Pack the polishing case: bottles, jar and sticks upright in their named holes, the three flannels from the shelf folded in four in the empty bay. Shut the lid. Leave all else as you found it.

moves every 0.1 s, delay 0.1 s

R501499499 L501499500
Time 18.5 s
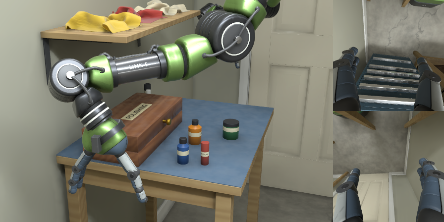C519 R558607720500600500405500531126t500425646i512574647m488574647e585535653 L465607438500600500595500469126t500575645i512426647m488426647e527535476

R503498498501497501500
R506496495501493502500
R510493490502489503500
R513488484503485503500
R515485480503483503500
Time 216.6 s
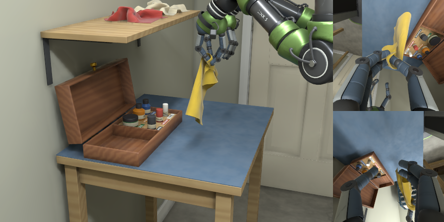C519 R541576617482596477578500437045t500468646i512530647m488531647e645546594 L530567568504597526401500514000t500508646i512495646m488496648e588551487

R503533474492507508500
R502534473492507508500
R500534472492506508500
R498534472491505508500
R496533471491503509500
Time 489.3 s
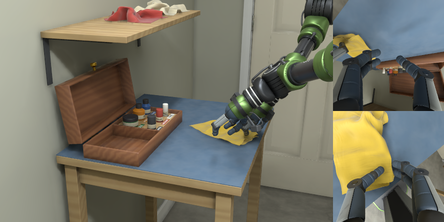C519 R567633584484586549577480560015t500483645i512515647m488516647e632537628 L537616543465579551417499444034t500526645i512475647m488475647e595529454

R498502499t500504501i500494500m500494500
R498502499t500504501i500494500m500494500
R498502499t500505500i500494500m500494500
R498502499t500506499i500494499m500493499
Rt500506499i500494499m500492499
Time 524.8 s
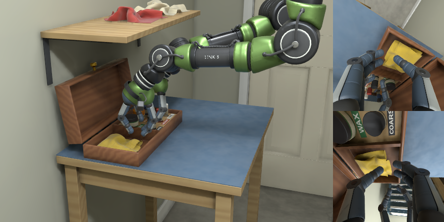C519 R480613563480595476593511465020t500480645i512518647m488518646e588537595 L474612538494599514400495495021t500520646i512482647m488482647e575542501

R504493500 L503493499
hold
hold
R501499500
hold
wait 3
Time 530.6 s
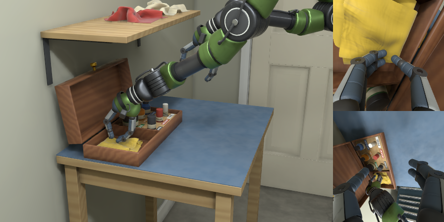C519 R519583595470595504584528454083t500449645i512549646m488550646e634540609 L454630566466594505407466513018t500518646i512483647m488483647e547533522

R505488508501500505500t500501500i500499500m500499500 L518472489501500500500t500524500i500462497m500474499
R507484510501500507500t500506500i500495500m500495500 L529467485502501499500t500522500i500471497m500479499
R508482511501499507500t500502500i500498500m500497500 L539470482503502498500i500490499
R508482512502499507500t500506500i500496500m500496500 L545475481504502498500i500502501m500495500
R507482512502500507500t500499500i500501500m500499500 L547478483504502498500
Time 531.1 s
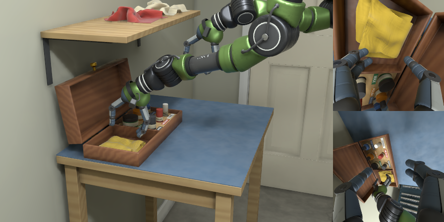C519 R521577600462592505582536455073t500455645i512545646m488545646e641538610 L466618560468594508407467513075t500545646i512451646m488455646e567540508

R506482512502500508500i500501500 L548478487504502498500
R506482512501500508500 L547476493503503498500i500502500
R507482513501500508500 L546473498503503499500
R507482513501500507500 L546471503502503500500
R507482512502499507500 L546470504502503500500
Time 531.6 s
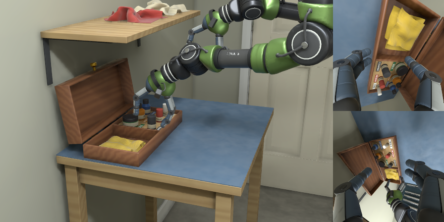C519 R524569605452587506577546456075t500454645i512545646m488545646e649535610 L486608558470594514407468516074t500546646i512454646m488455647e585542495

R506481512502499507500 L545470505502503500500
R505481512502500508500 L544470505502503500500
R502480511502500507500 L543468507503503501500
R500480510502500507500 L540466509503502502500
R497480509502500507500 L533462513503502505500
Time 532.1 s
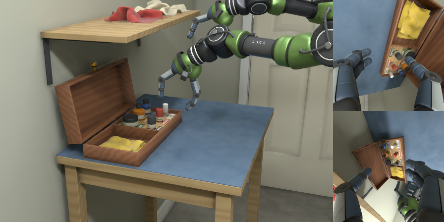C519 R525560611443582508572555458075t500453645i512545646m488545646e655533608 L505594561469593518408466518074t500546646i512454646m488455647e594539482

R496480508502500506500 L524458517504501507500
R493480508501500506500 L518455521504500508500
R492480507501500505500 L513454523504499509500
R491480507502500505500 L511454523504498509500
R490480506502500505500 L510453523505499510500
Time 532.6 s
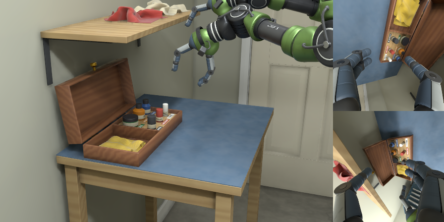C519 R522552614436576510567562459075t500453645i512545646m488545646e654533606 L513575570458588523413454516074t500546646i512454646m488455647e591539478

R490481505502500505500 L509453524505499510500
R490481506502500505500 L506453524504499510500
R488482506501500504500 L499454524504499511500
R486484507501500504500 L492455525504499511500
R484486507501500503500 L486457525504500511500
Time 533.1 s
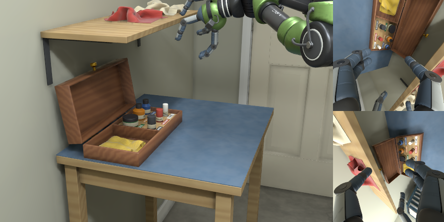C519 R516544617431572511563567461075t500453645i512545646m488545646e650535604 L514555581444579527421440511074t500546646i512454646m488455647e585541484

R483489507501500503500 L482458525504500510500
R482492506 L477465523503500508500
R483494506 L472473520502500506500
R486497505 L472483515
R489497504 L475490511
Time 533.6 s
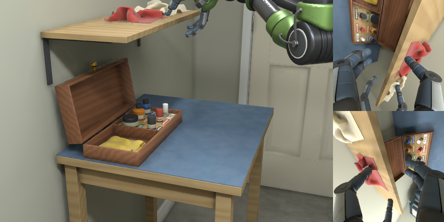C519 R509541620429570512561569461075t500453645i512545646m488545646e642538602 L503541590436571530428431509074t500546646i512454646m488455647e581542496

R493498501 L484495506
L492498502
hold
hold
hold
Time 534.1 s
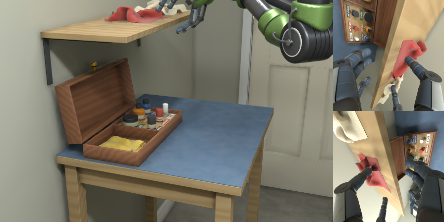C519 R507540620429570512561569461075t500453645i512545646m488545646e640538602 L498540592436571530428431509074t500546646i512454646m488455647e580542500

hold
hold
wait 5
R498501501t500498500i500502500m500503500 L498501499500500501500t500503500i500498500m500497500
R495503502501499501500t500496500i500504500m500504500 L494504500501500502500t500505500i500496500m500496500
R491506504502498502500m500504500 L489507500501500502500
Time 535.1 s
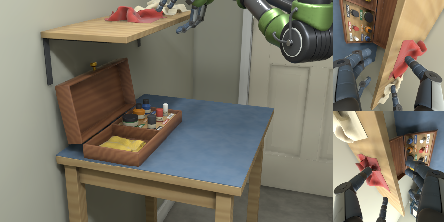C519 R506541620429570512561569461077t500453645i512546646m488546646e639539602 L498540592436570530429431509077t500547646i512454646m488453647e580542500

R488507505502498503500 L486508500501500503500
R486508506502498503500 L484509501501500503500
R486509505502498502500 L483509501501500503500
R486508504 L483509502501500502500
R485507502501499501500 L483508503501500502500
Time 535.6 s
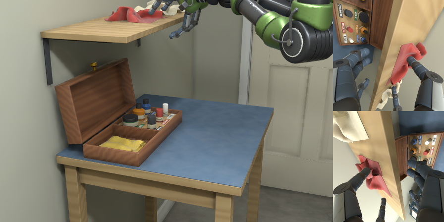C519 R500544623427567511560572465082t500450645i512549646m488549646e635540602 L491544593433567531431428508083t500551646i512451646m488451647e579542500

R486507500 L485508504
R489508499 L488508503
R493508498 L493508502
R497507497 L497508500
hold
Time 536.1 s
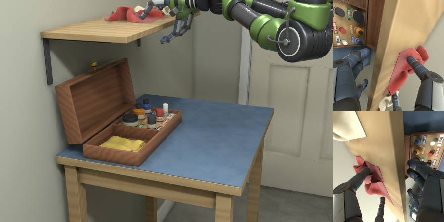C519 R495548623426567511560572466082t500450645i512549646m488549646e631540602 L485548594432566531432427508083t500551646i512451646m488451647e578542503

R501502498
hold
L501500500
hold
hold
hold
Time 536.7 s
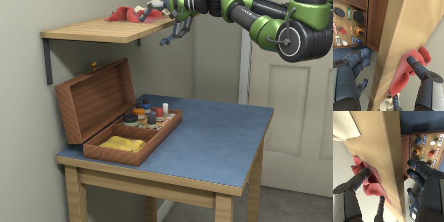C519 R495549623426566511560573466083t500449645i512549646m488549646e631540602 L485549594432566531432427508083t500551645i512451646m488451647e578542503

hold
Lt500500499
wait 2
Rt500501501 L501501499
R501501500 L501502499
hold
Lt500499501
Rt500502500
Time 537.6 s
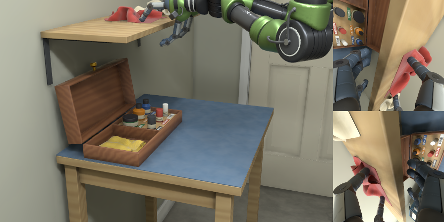C519 R495549623426566511560573466084t500448646i512549646m488549646e631540602 L485549594432566532432427508084t500552645i512451646m488451647e578542502

hold
Rt500503500
hold
Lt500497500
Rt500503500
R502500498t500504500 L502501499
R506500497 L506501497t500497500
R511500496 L511501496t500496500
R516501494 L515500494
R519501493t500504500 L518500494
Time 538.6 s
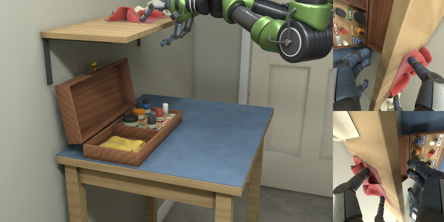C519 R497549622426566511560573466083t500449646i512549646m488549646e634540602 L487549594432566531433427508084t500552645i512451646m488451647e579542500

R521500493 L519500493t500495501
R521500494 L519500493
R520501494 L519501493t500495501
R519501493 L520501494
R520501493 L519501493
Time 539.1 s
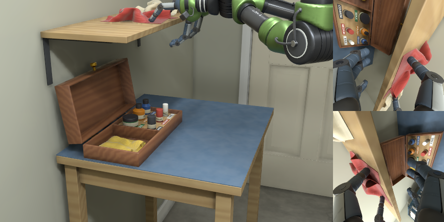C519 R505549620426566512560573466083t500449645i512549646m488549646e643537602 L495549591432566532433426507084t500551646i512451646m488451647e582542495

R519500493 L519501494
R518500494 L517501494t500494500
R516501494t500504500 L515501495
R513501495 L512501495
R509501497 L509501497
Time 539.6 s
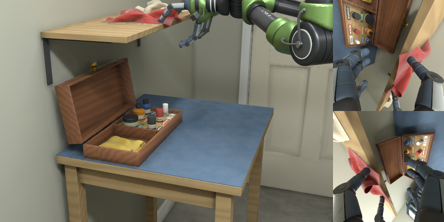C519 R512549617426566512560573466082t500449645i512549646m488549646e650535603 L502549589432566532433426507083t500551646i512451646m488451647e583541491

hold
R503501499
hold
L501501499
Rt500504501
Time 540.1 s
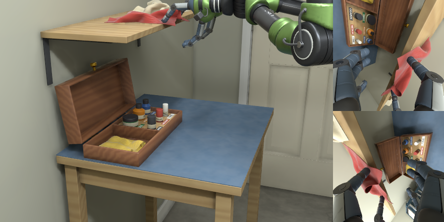C519 R514549617426566512560573466083t500449645i512549646m488549646e652534603 L503549588432566532433426507083t500551646i512451646m488451647e584541490

hold
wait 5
R502493499t500501500i500494500m500495500 L503493499t500498500i500505500m500505500
R504486499t500499500 L504486498t500499500
R503485499t500499500m500495500 L503484498t500501500i500505500m500505500
R501490500i500495500m500495500 L501488499i500505500m500505500
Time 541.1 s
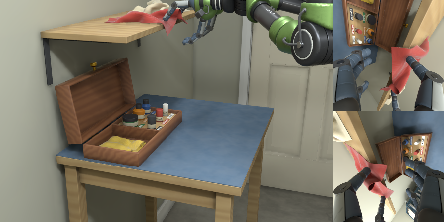C519 R515546617426566511560572466078t500449646i512544646m488545646e652534603 L504546588432566531432427508077t500550646i512455646m488455647e584541490

R499494500i500495500m500495500 L499494500i500505500m500505500
R498496501i500495500m500495500 L498496500i500505500m500505500
R498497501i500495500m500495500 L498496500i500505500m500505500
R498497501i500495500m500495500 L498496500i500505500m500505500
R498497501i500495500m500495500 L498497500i500505500m500505500
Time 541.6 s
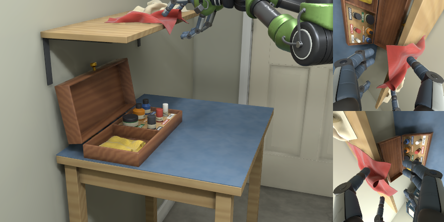C519 R514544617426566511560572466071t500449646i512537646m488538646e651535603 L503544588432566531432427508071t500551646i512462646m488462647e583541491

R498496501i500495500m500495500 L498497500i500505500m500505500
R499496500i500495500m500495500 L498497499i500505500m500505500
R499496500i500495500m500495500 L498497499i500505500m500505500
R498496501i500495500m500495500 L498497500i500505500m500505500
R498496501i500495500m500495500 L498497500i500505500m500505500
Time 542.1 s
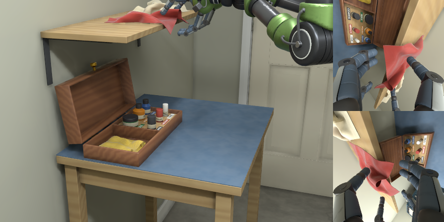C519 R513542618426566512560572466064t500449646i512530646m488531647e649535602 L502543588432566532432427508064t500551646i512469647m488469647e583542492

R498497501i500495500m500495500 L498496500i500505500m500505500
R499497501i500495500m500495500 L498496500i500505500m500505500
R499497501i500495500m500495500 L498496500i500505500m500505500
R499496500i500495500m500495500 L498497500i500505500m500505500
R498496500i500495500m500495500 L498497499i500505500m500505500
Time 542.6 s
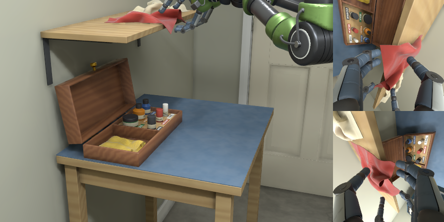C519 R512541619426566511560572466057t500449646i512523646m488523647e648536602 L501541588432566531432427508057t500551646i512476646m488477647e583542493

R498497501i500495500m500495500 L498497499i500505500m500505500
R498497501i500495500m500495500 L498497499i500505500m500505500
R499497501i500495500m500495500 L498497499i500505500m500505500
R499498501i500495500m500495500 Li500505500m500505500
Ri500495500m500495500 Li500505500m500505500
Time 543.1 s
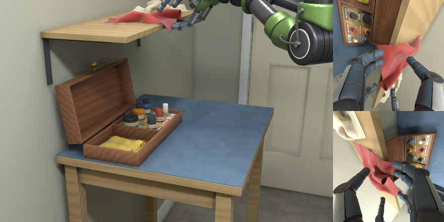C519 R511540619426566511560572466050t500449646i512516646m488516647e647536602 L500540588432566531432427508050t500551646i512483647m488484647e582542494

Ri500495500m500495500 Li500505500m500505500
R502499499i500495500m500495500 L501499499i500505500m500505500
Ri500495500m500495500 Li500505500m500505500
Ri500495500m500495500 Li500505500m500505500
R501499500i500495500m500495500 L501498499i500505500m500506500
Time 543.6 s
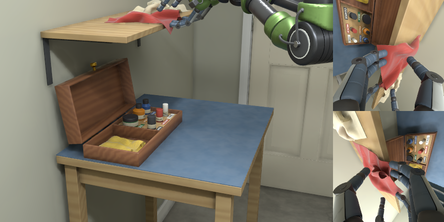C519 R511540619426566511560572466043t500449646i512509647m488509647e647536602 L500540588432566531432427508043t500551646i512491647m488491647e582542494

R500498501i500495500m500495500 L500498499i500505500
Ri500495500m500495500 L500498499t500495500i500503499m500503499
Ri500495500m500494500 Lt500485499i500508495m500509495
R501499499t500502500i500498499m500498499 Lt500495500i500502500m500501500
Rt500513500i500492496m500492496 Lt500495500
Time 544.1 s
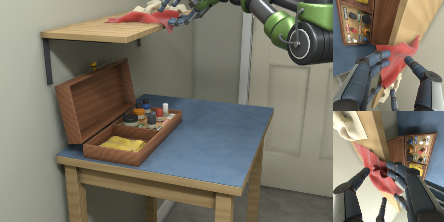C519 R511540620426566511560572466036t500449646i512502647m488502647e646536602 L500540588432566531432427508025t500541645i512498644m488499644e582542494

Rt500504500i500498500m500498500 Lt500495500
Rt500504500 Lt500495500i500499501
Rt500504500 Lt500495500
Lt500495500
Rt500504500 Lt500495500
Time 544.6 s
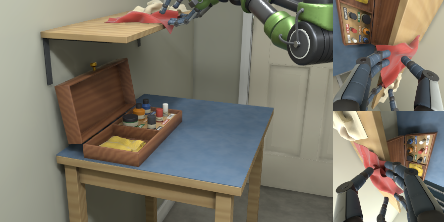C519 R511540619426566511560572466024t500459646i512500647m488500647e646536602 L500540588432566531432427508022t500536645i512496647m488496647e582542494

Rt500505500 Lt500495500
Rt500505500 Lt500495500
Rt500505500 Lt500495500
Rt500505500 Lt500495500
Rt500506500 Lt500495500
